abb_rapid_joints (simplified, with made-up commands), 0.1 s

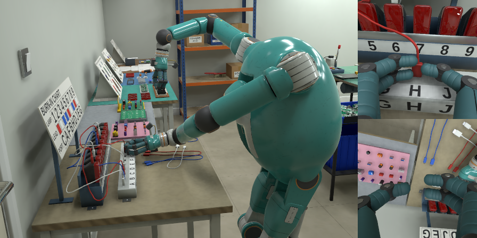R joints 115 95 -103 115 103 -70 -66, 428 -349 239, 18 5 -98, -26 96 0, 19, tips 0 -19 129, 12 17 131, -12 18 131. L joints 74 -3 -96 56 -15 -82 -155, 588 -109 54, 99 6 -12, 5 -100 -1, 7, tips 0 14 129, 12 -8 131, -12 -13 131. Torso joints 480. Base. Camera 513 1313 587, -10 -95 -29, -99 12 -4
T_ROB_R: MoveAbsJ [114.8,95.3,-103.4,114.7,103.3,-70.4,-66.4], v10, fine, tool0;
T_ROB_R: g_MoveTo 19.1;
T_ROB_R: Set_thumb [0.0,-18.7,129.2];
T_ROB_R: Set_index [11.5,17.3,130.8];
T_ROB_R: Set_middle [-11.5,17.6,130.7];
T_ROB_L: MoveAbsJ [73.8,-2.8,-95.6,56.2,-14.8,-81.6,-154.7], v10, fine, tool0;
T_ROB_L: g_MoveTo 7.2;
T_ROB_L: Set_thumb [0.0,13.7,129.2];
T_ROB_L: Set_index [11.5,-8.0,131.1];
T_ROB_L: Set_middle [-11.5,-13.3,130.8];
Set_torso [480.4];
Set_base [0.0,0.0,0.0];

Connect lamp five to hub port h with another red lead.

T_ROB_R: MoveAbsJ [115.1,95.4,-103.2,114.6,103.4,-70.6,-66.5], v30, fine, tool0;
T_ROB_R: g_MoveTo 19.3;
T_ROB_R: Set_thumb [0.0,-19.0,129.2];
T_ROB_R: Set_index [11.5,17.4,130.7];
T_ROB_R: Set_middle [-11.5,17.5,130.8];
T_ROB_L: MoveAbsJ [73.9,-2.8,-95.6,56.1,-14.5,-81.4,-154.8], v100, fine, tool0;
T_ROB_L: g_MoveTo 0.0;
T_ROB_L: Set_thumb [0.0,1.6,121.2];
T_ROB_L: Set_index [11.5,2.0,124.1];
T_ROB_L: Set_middle [-11.5,-1.9,124.4];
Set_torso [479.5];
